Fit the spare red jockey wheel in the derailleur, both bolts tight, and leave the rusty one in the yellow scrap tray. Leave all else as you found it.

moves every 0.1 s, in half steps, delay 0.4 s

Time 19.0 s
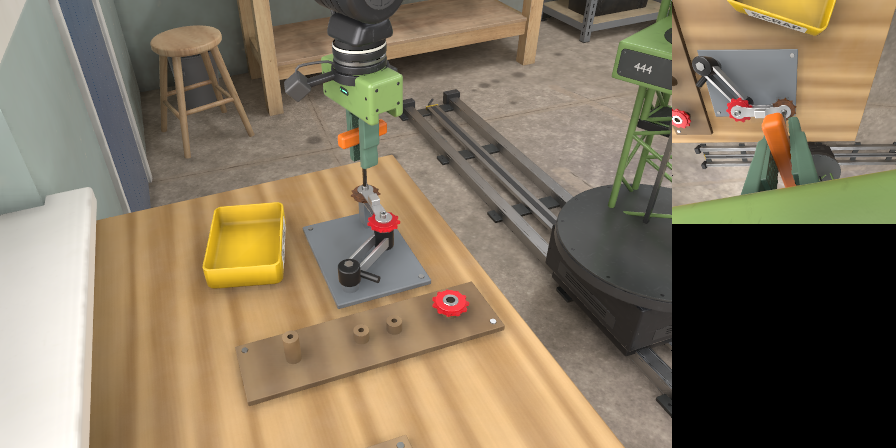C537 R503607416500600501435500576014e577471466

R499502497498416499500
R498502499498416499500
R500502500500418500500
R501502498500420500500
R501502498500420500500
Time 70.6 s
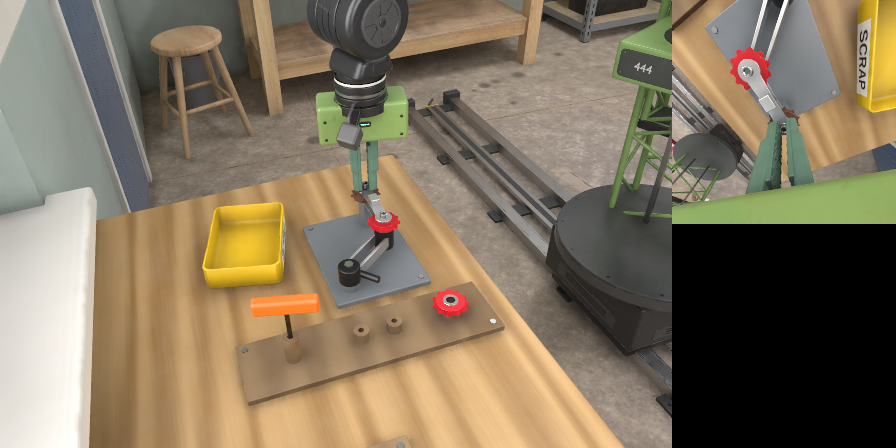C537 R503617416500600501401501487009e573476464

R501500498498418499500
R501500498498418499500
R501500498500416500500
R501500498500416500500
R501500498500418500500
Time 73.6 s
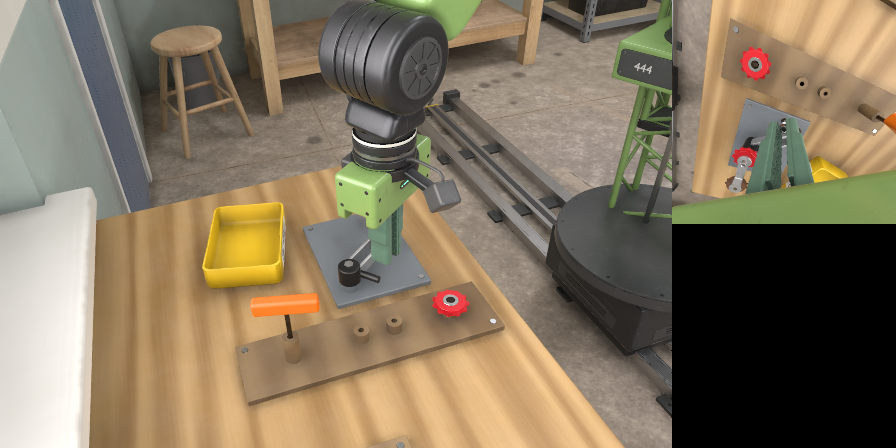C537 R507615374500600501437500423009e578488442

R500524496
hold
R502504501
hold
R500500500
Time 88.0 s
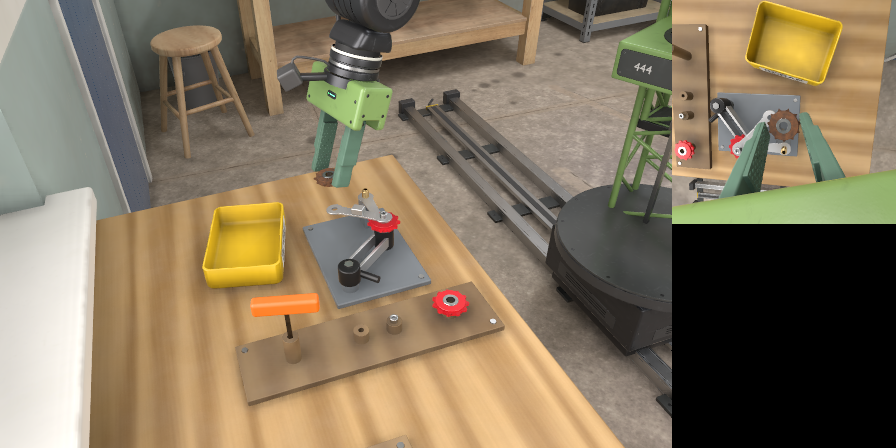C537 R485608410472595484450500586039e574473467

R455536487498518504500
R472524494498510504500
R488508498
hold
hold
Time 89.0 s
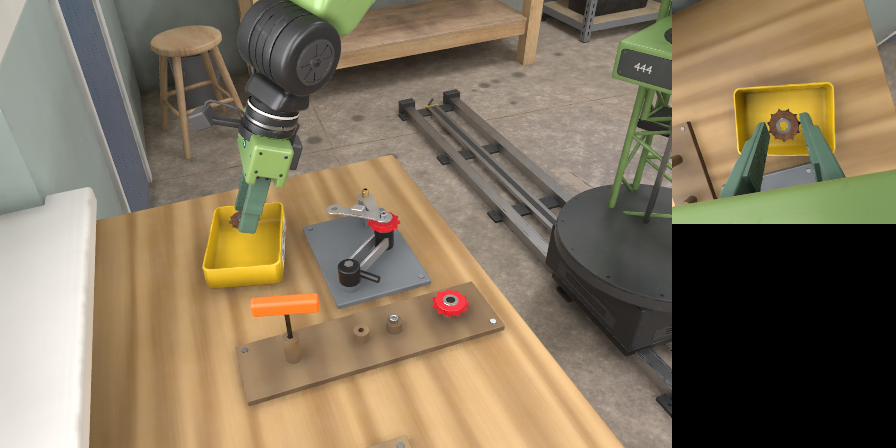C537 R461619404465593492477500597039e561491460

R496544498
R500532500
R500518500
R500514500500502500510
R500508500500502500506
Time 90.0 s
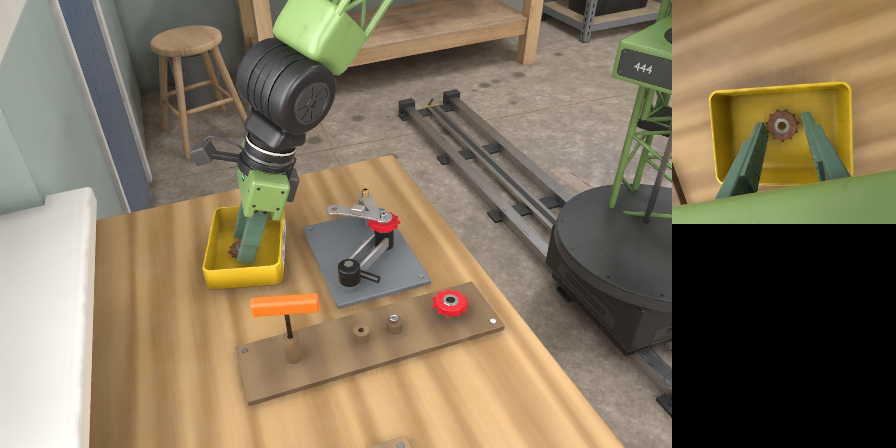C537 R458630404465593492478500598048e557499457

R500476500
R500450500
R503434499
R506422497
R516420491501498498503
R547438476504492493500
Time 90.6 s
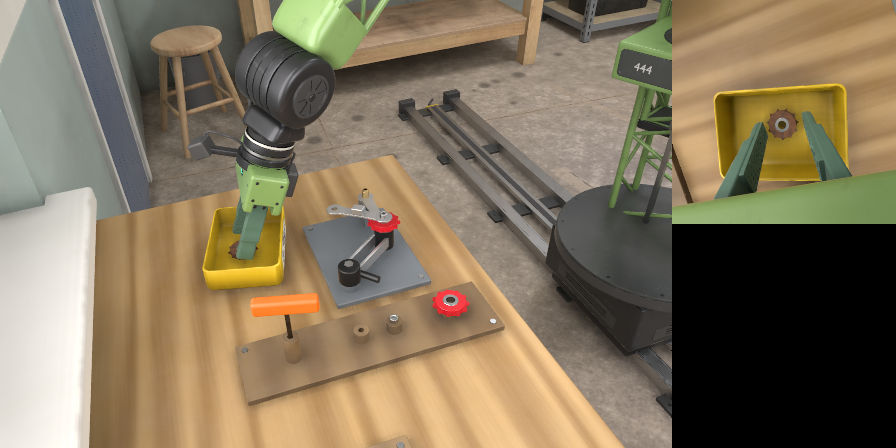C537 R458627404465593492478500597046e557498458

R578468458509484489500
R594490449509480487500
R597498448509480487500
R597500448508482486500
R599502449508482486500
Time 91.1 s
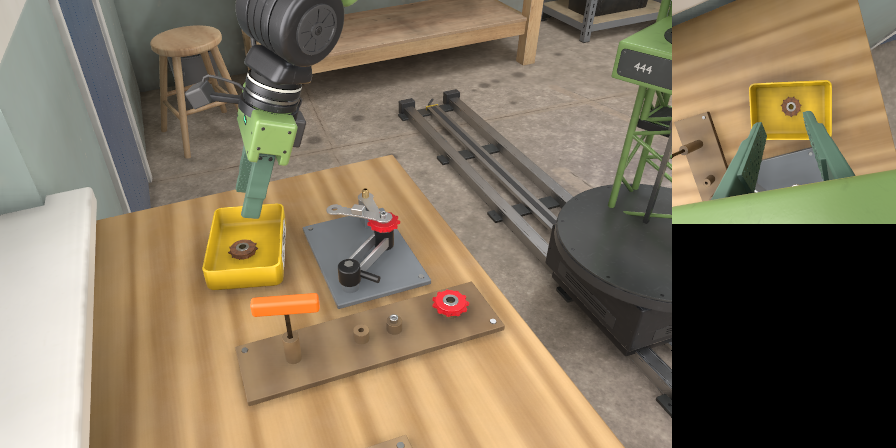C537 R468608399469595493471498596049e567485458

R599502449508482486500
R599502449509480484500
R597506448507480483500
R596512450504480484500
R590528453504480484500
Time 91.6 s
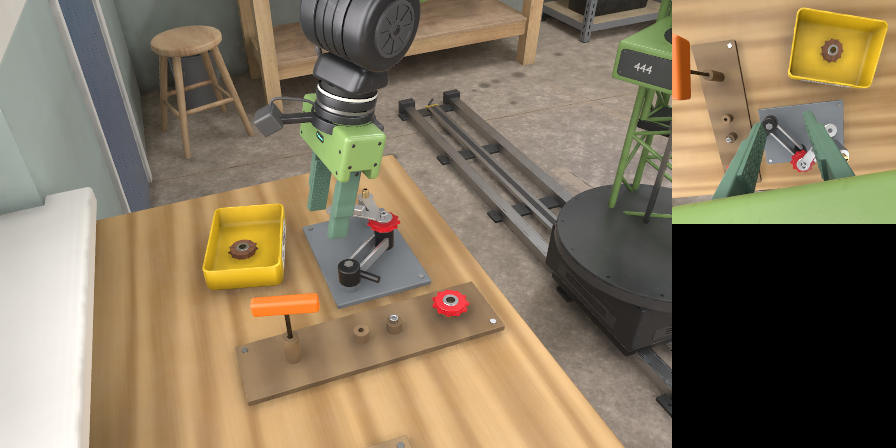C537 R492608386481598496456495590049e577481451

R580542458505482487500
R559550468504486489500
R540544481502490492500
R519538490
R509528496499498497500
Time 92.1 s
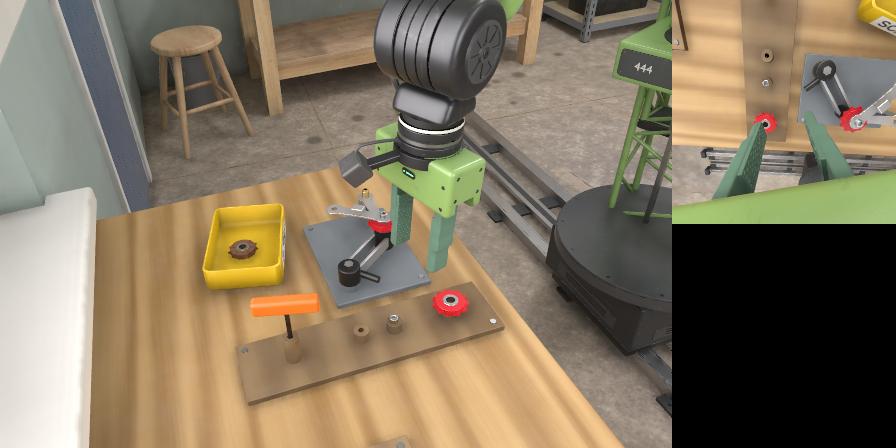C537 R518613373495600499440498580049e586481442

R500516500
hold
hold
hold
R500506500
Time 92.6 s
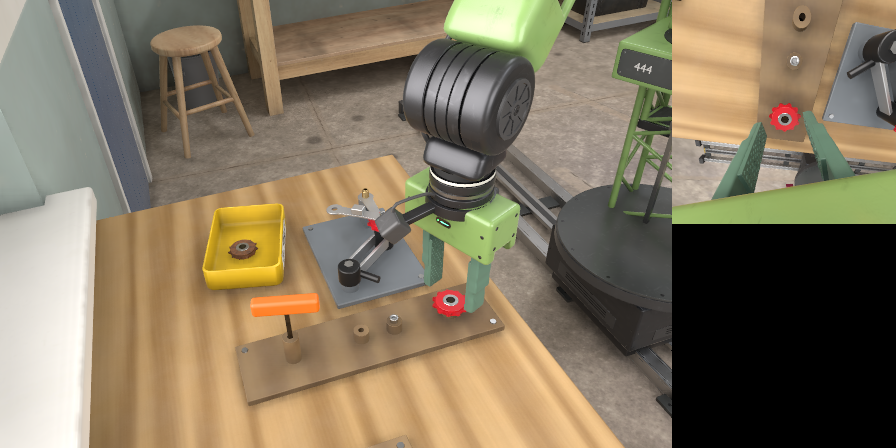C537 R525623369500600500435500576049e587486435

R500514500
R500518500
R500518500
R500516500
R498516499
hold
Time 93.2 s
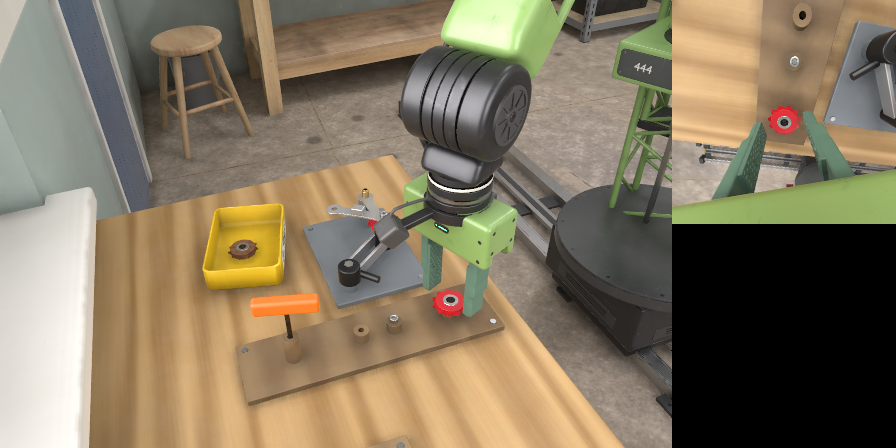C537 R525624369500600500435500576049e586487435

R500502500
R500500500500500500460
R500500500500500500460
R500500500500500500460
R500500500500500500490
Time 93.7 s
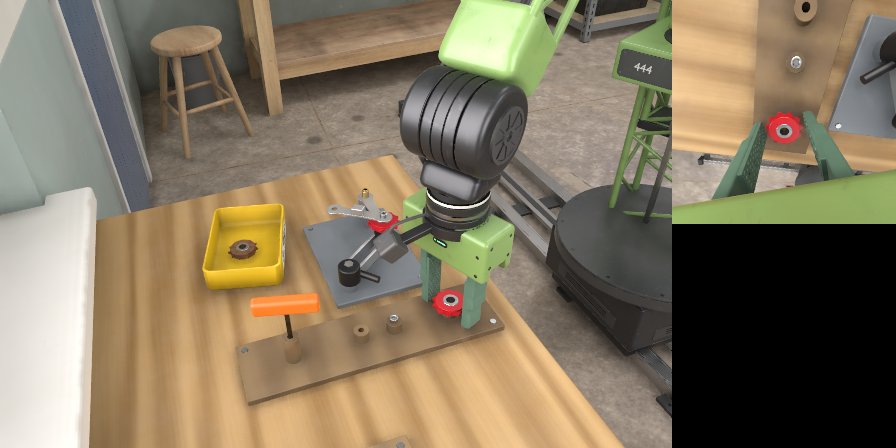C537 R525628369500600500435500576049e585490433

R500500500500500500490
R500500500500500500490
hold
hold
hold
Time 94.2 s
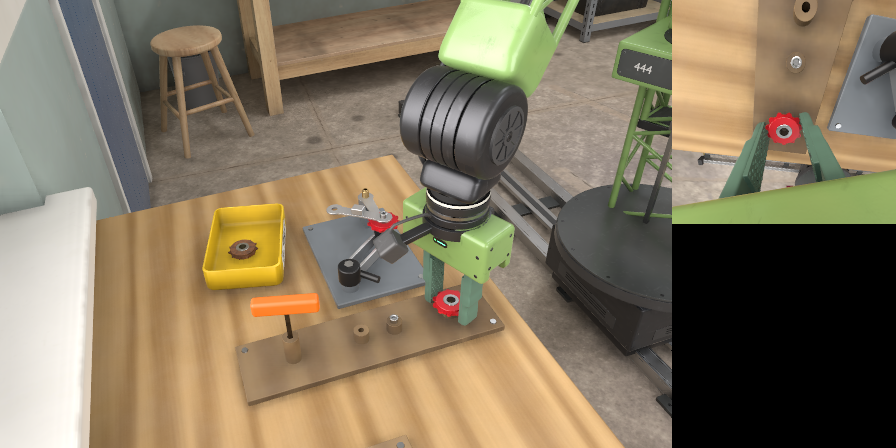C537 R525629369500600500435500576040e585490433

hold
R500492500
R500484500
R500478500
R499476502
R498466508
R492456518
R482448536
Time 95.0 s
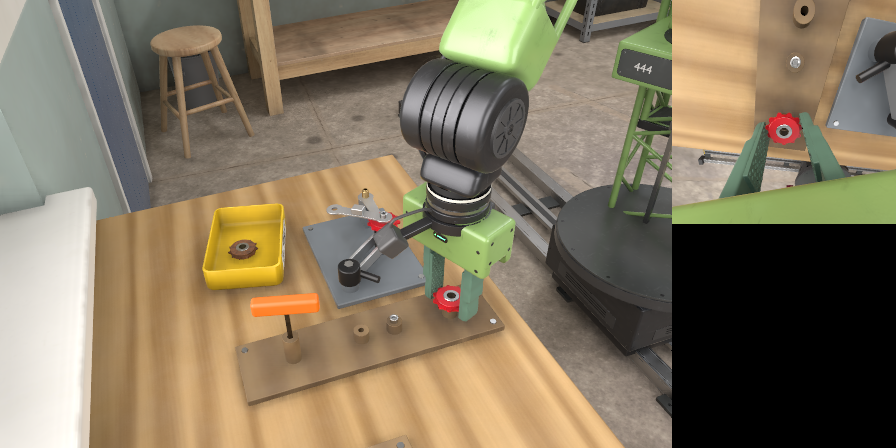C537 R525626369500600500435500576040e585488434

R472448555
R464462574
R460484585
R458496589
R457498591
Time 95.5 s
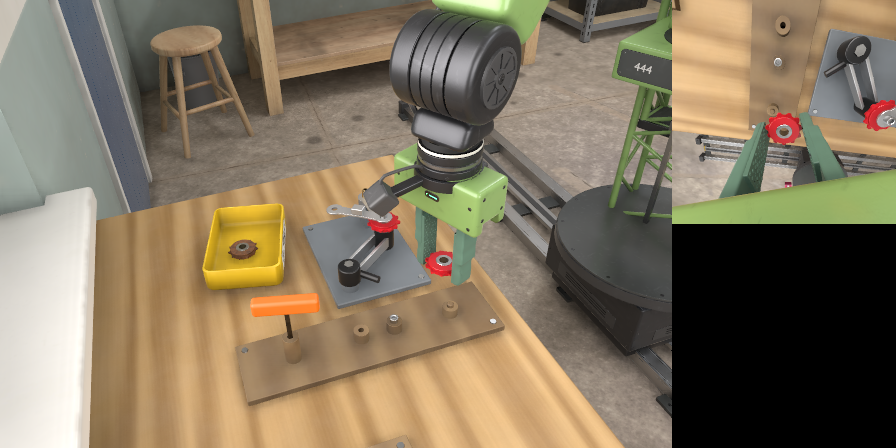C537 R521614377500600500435500576040e586480442

R457500591
R456498588
R462502577
R470504563
R480510544
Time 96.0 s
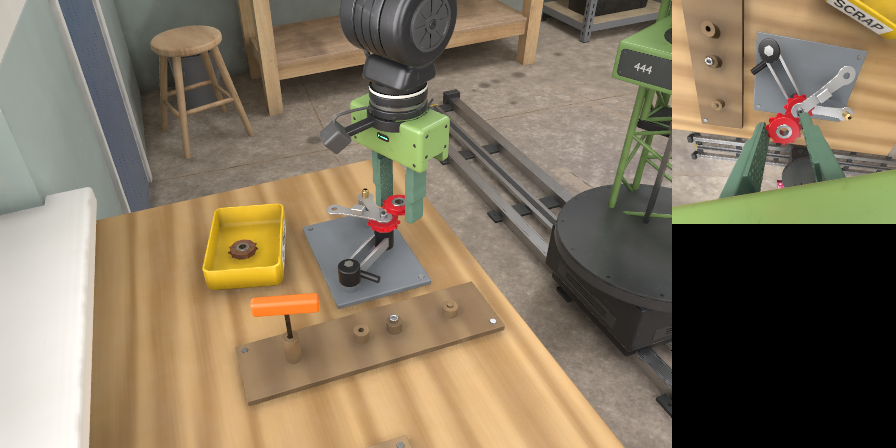C537 R510611401500600500435500576040e580475456

R488516525
R494522511
R499520502
R501512498
hold
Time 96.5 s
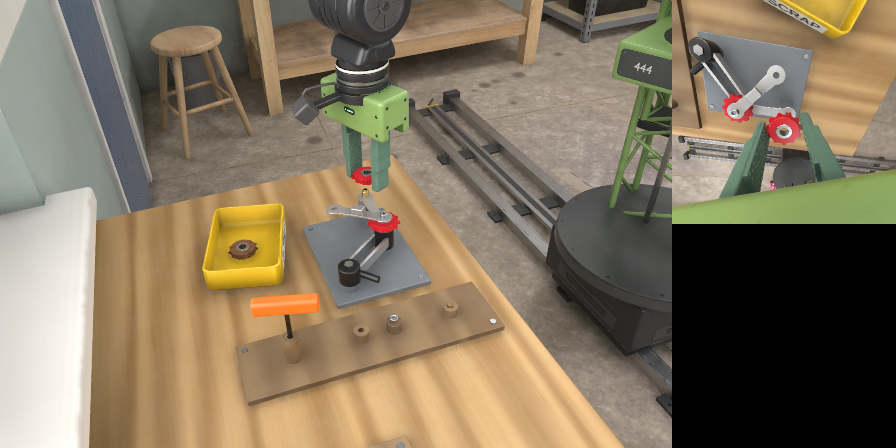C537 R503613415500600500435500576040e575474464

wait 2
R500504500
R498508499
R498510499
R500508500
hold
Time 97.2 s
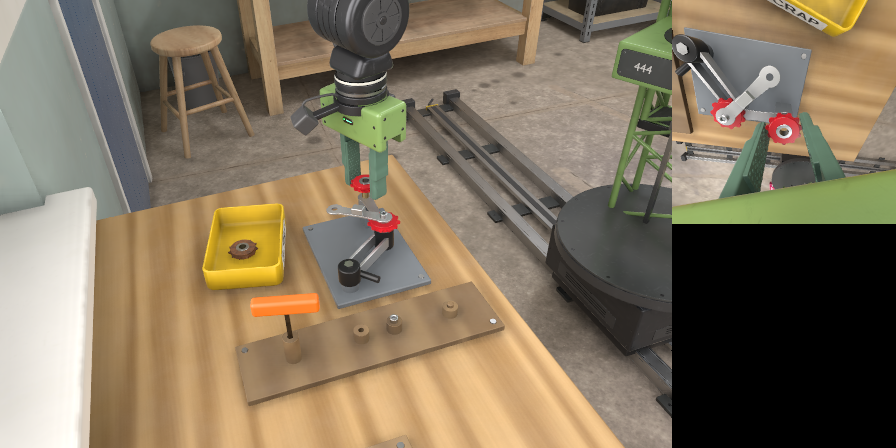C537 R503616416500600500435500576040e573475464

hold
hold
R500504500
R500510500
R500512500
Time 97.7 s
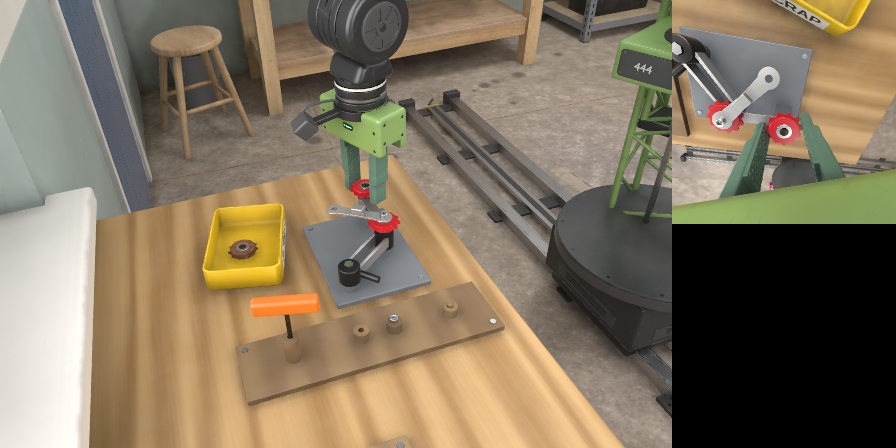C537 R503618416500600500435500576040e573476463

R500510500
hold
hold
R500502500502500501500
R500498500502496501500
R500496500500482500500
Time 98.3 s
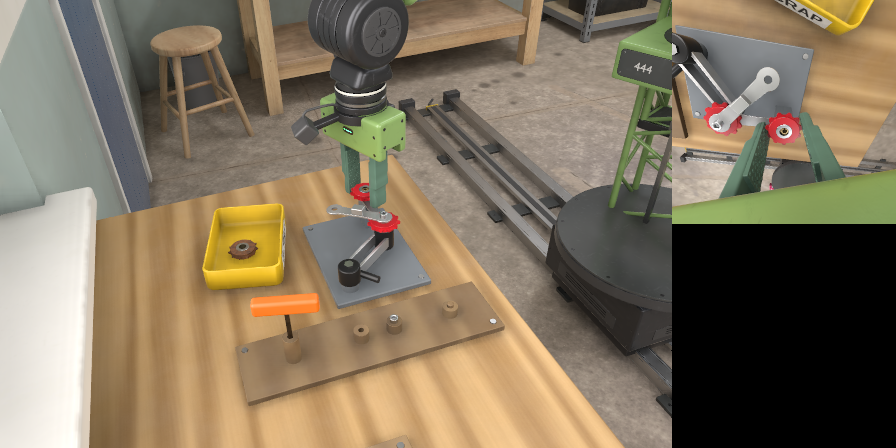C537 R503620416500600500435500576040e572477463

R500498500500464500500
R500500500500442500500
R500500500500428500500
R500498500500436500500
R500500500500454500500
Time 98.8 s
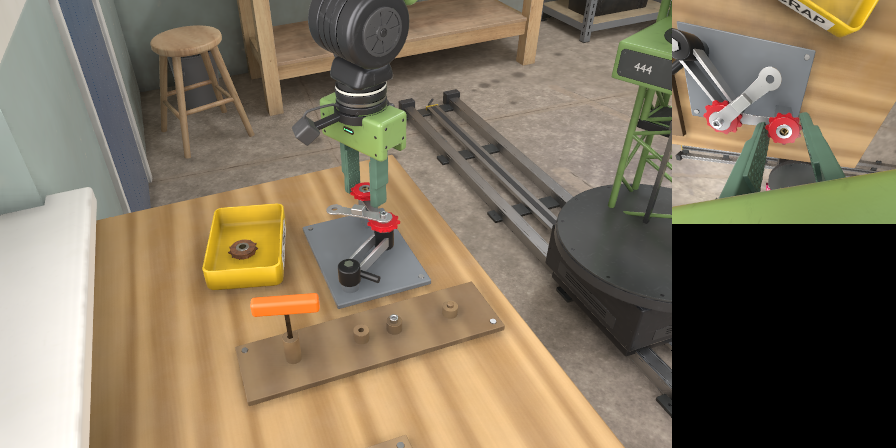C537 R502619416500600500430500572040e572477463

R500504500500476500500
R500506500
R500506500
R500504500
hold
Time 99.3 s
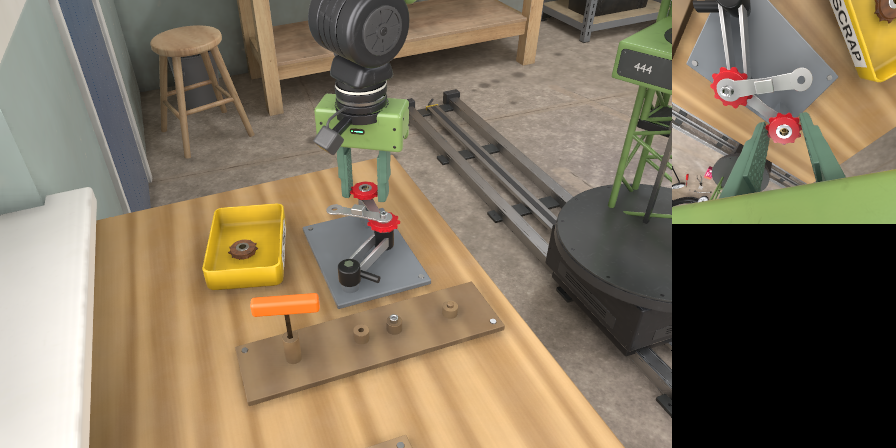C537 R502619416500600500403500526040e572477463

R500502500
hold
hold
R500500500500500500510
R500500500500500500507
hold
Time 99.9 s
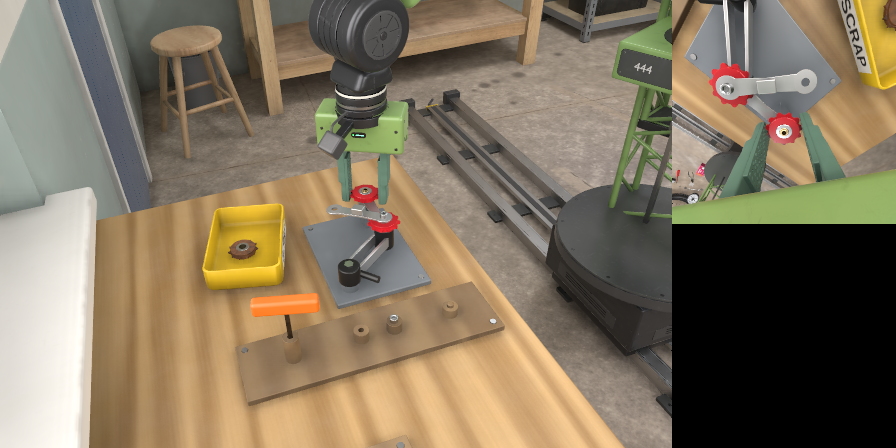C537 R502621416500600500403500523040e572477463

hold
R500498500
R500490500
R502478501
R502468501
R499462497500500500476
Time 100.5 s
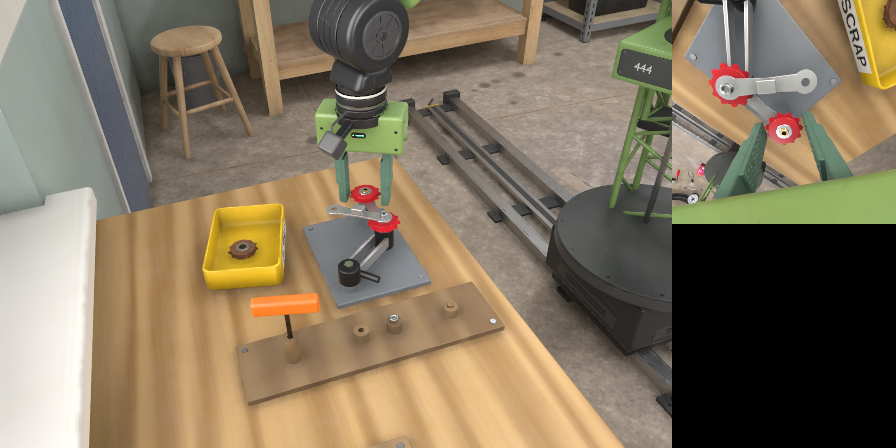C537 R502621416500600500403500523047e572478463

R497462489495502502500
R496468482489506503500
R494482469481512506500
R489496458474516506500
R488502455470518504500
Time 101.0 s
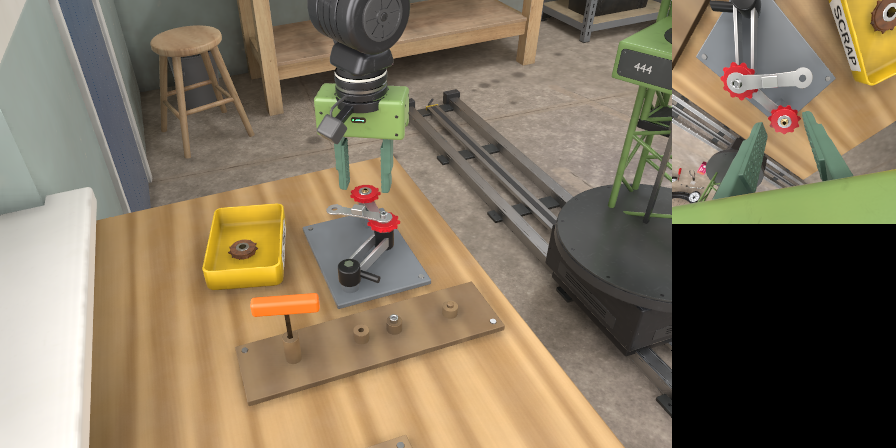C537 R503614416500600500403500523046e574474464

R490502456471518502500
R492504464476516503500
R491506475480512503500
R494512485487506502500
R498516495
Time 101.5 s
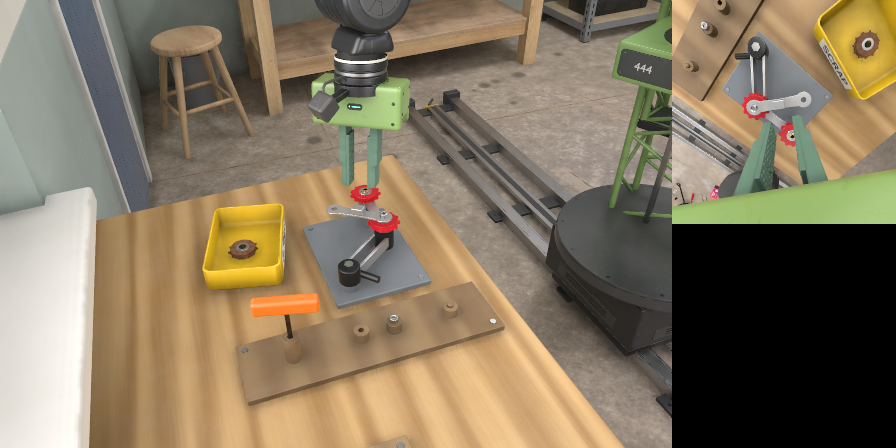C537 R500610406494598479407502536023e576471467

R501512498
hold
hold
hold
R500504500500504500500
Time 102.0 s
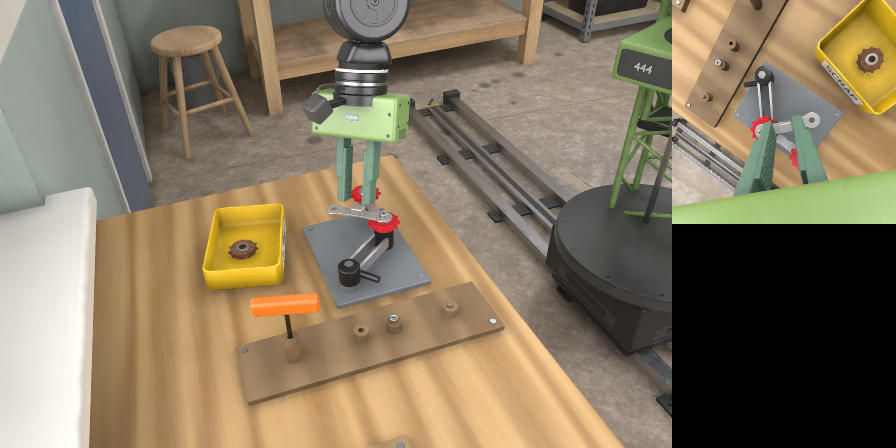C537 R499613400491594468409505542023e574473466

R499508502500506500500
R499512502
R500512500500502500500
R500512500
R500510500
hold
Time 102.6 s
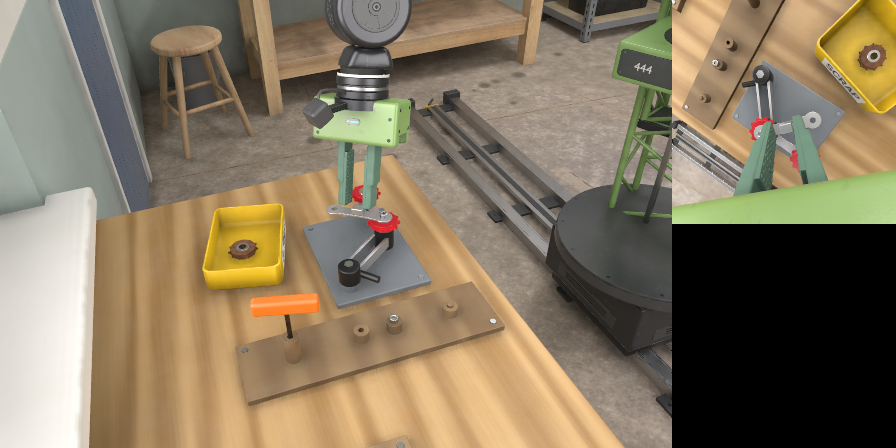C537 R499614401490594469410505544023e574473466

hold
R500500500500500500477
hold
hold
hold
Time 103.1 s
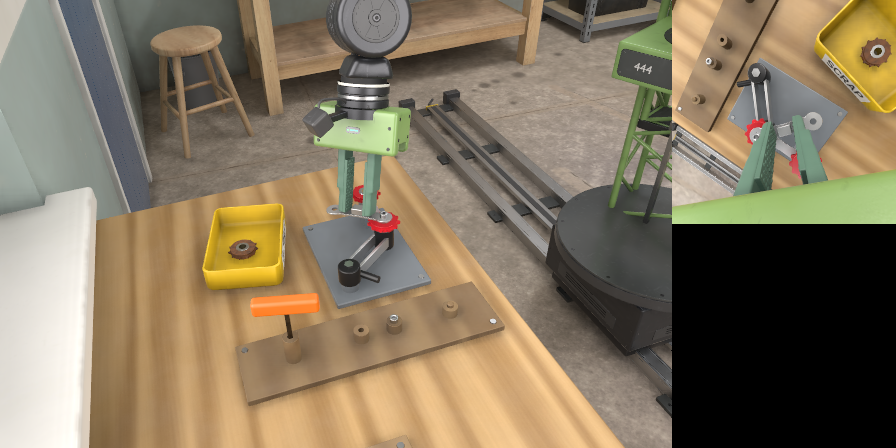C537 R499616401490594469411505545023e573474466

hold
hold
R501498503501512503500
R502498505503522506500
R502496508505528507500
R502496508505530507500
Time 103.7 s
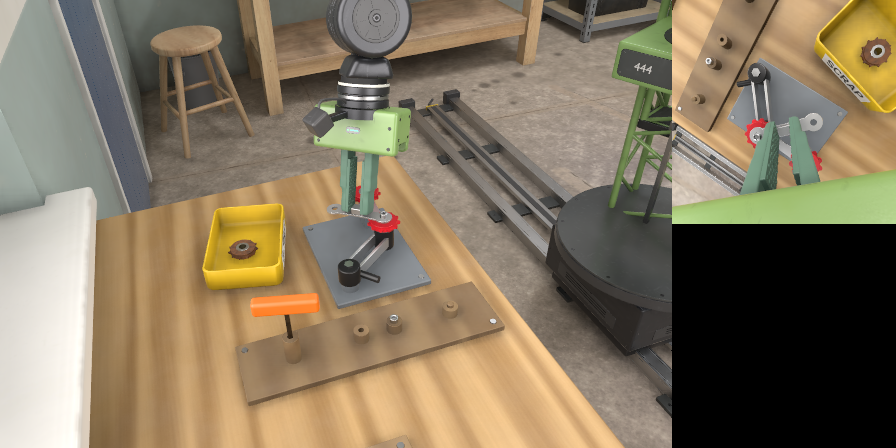C537 R499617401490594469411505545015e573474466

R502496508505532507500
R504498509504532505500
R505498507503534504500
R507498508501536503500
R507500508502536501500
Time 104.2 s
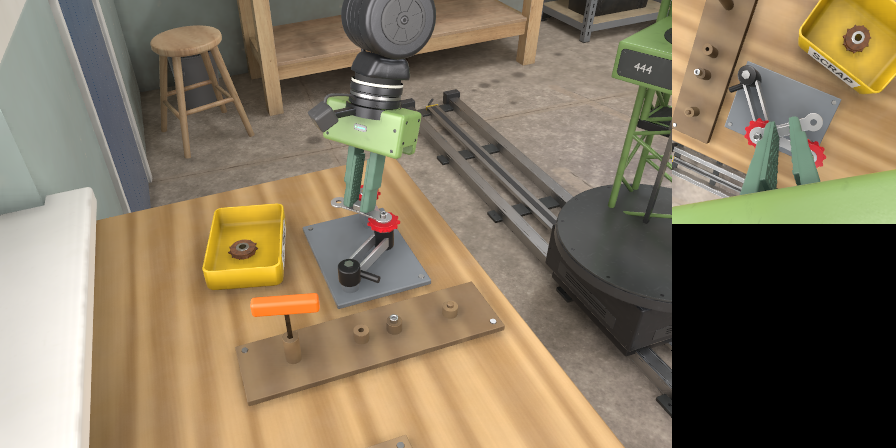C537 R499616403478595476422499563015e578471463

R507500508500536500500
R508500507498536499500
R508500507498534499500
R507502504496528498500
R505504503492518498500
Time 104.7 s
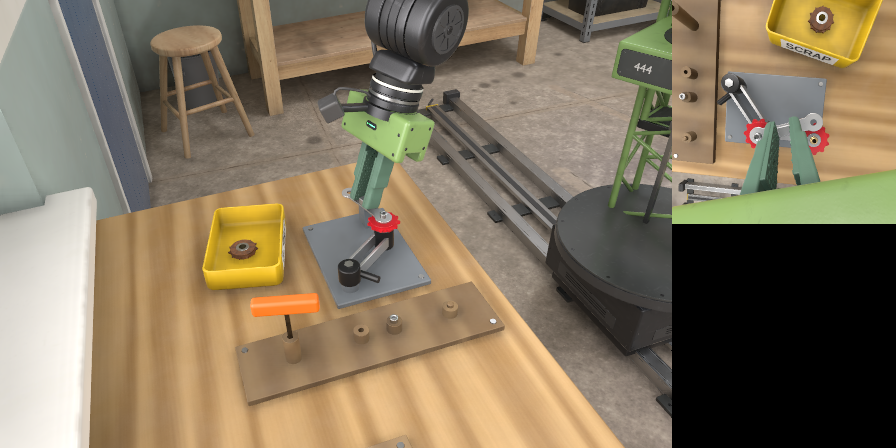C537 R501616405470594486447495584015e582470461

R502504501490512497500
R502504501493508496500
R501504498495506497500
R501504498
R500504500498504499500
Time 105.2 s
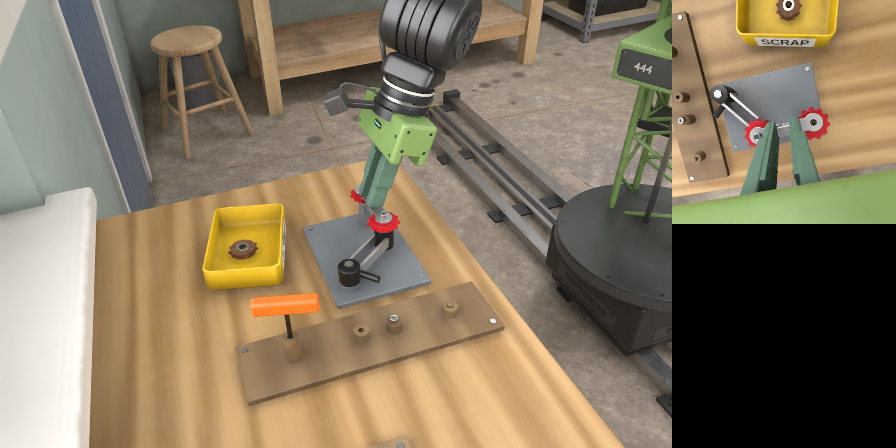C537 R503616407468594490468499595015e583469460

R502504501498506499500
hold
hold
R500502500500500500500
R500502500500498500500
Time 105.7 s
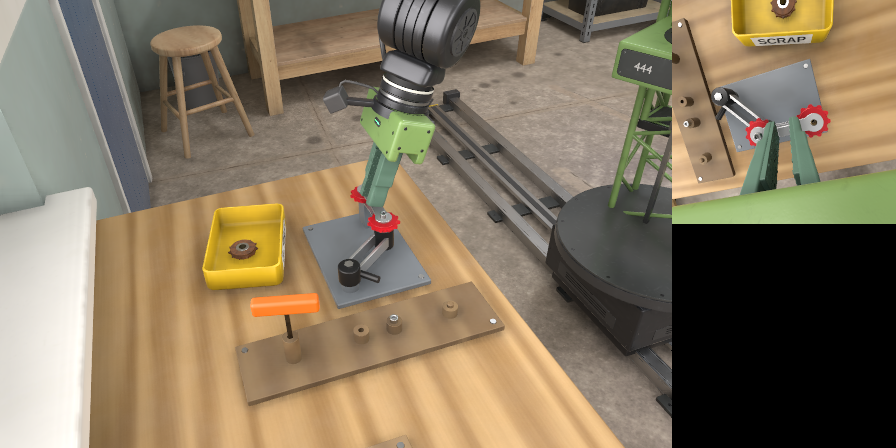C537 R503616407470595489472503596015e583469461

R498502499500496500500
R498502499500496500500
R498502499500496500500
hold
hold
R500502500502502501500
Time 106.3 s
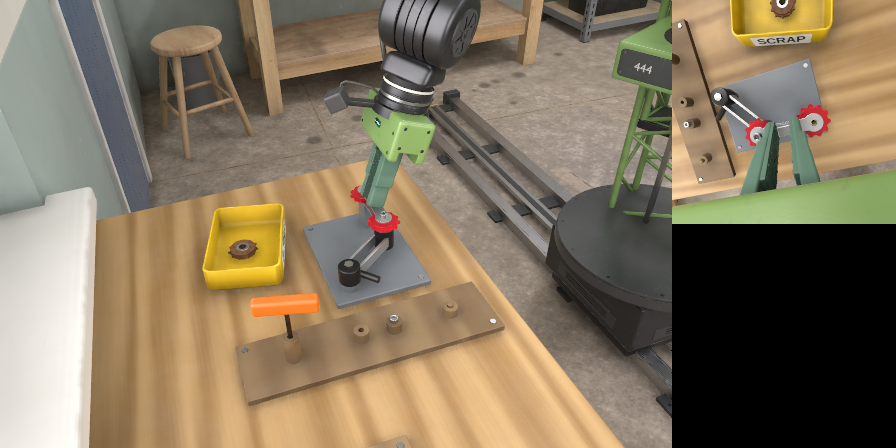C537 R503616407469594488472503596015e583469461

R500500500504506500510
R500500500504504500507
R500500500502502501500
hold
R500498500
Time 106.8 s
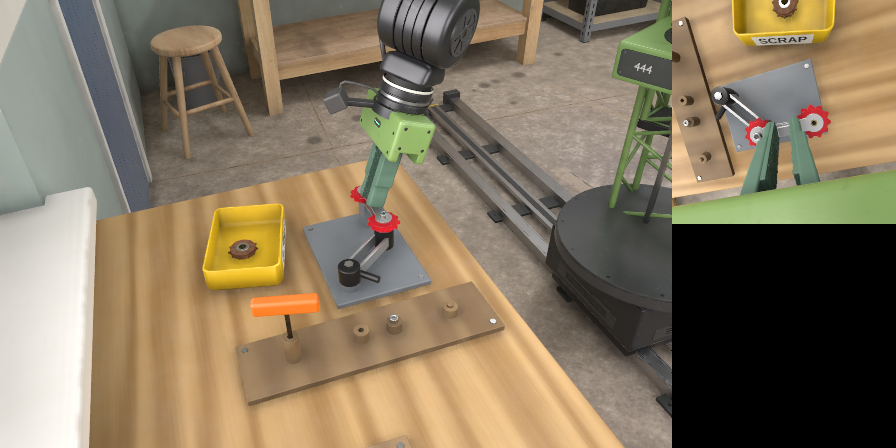C537 R503616407469595489472502596015e583469460

R500484500
R499470497502498501494
R501466485507484499500
R503472470511466497500
R504486459516450495500
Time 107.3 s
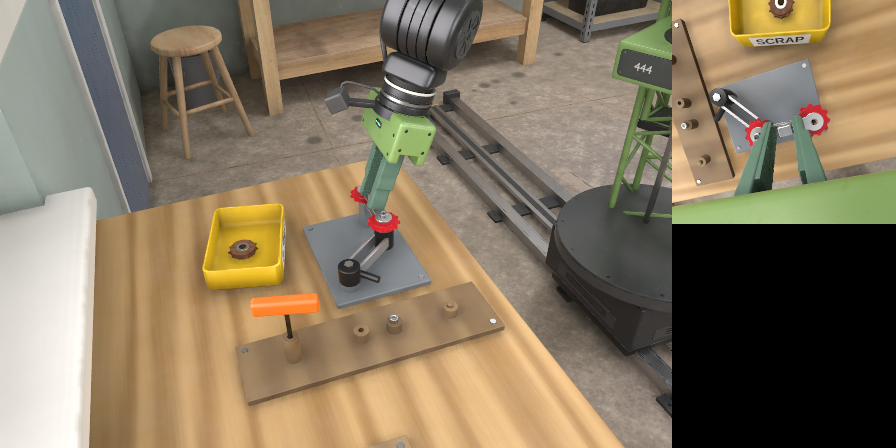C537 R503616407469595491473501596022e583469460

R505498453521440495500
R508508445522436494500
R509506443519432494500
R506508444517430494500
R506508444516430493500
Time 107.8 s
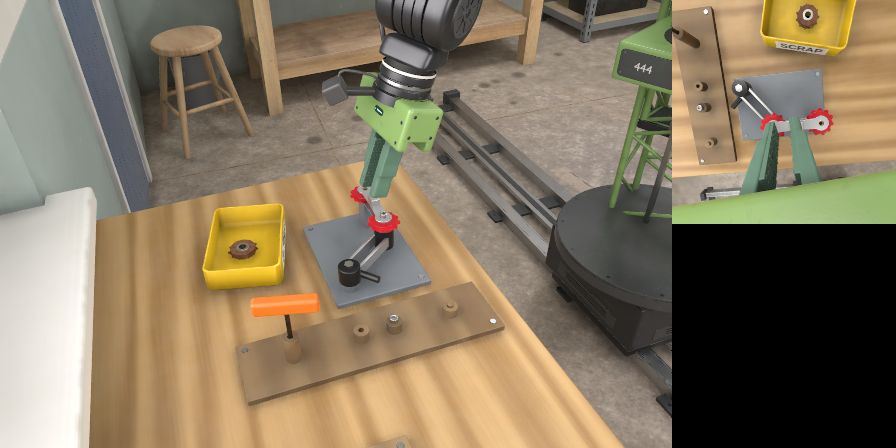C537 R504609400473596492447492584016e585469457

R506510444516428491500
R507512447514428492500
R506516448512428491500
R507524447512426491500
R508530445510424490500
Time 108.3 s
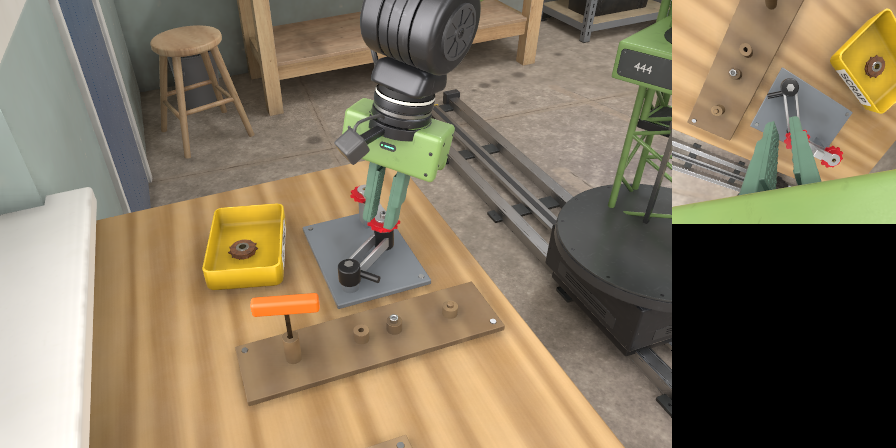C537 R506611386482598495409486540016e584476450

R507534449506424489500
R505534457505430491500
R503530470504450493500
R502524480502472496500
R500520491499488497500
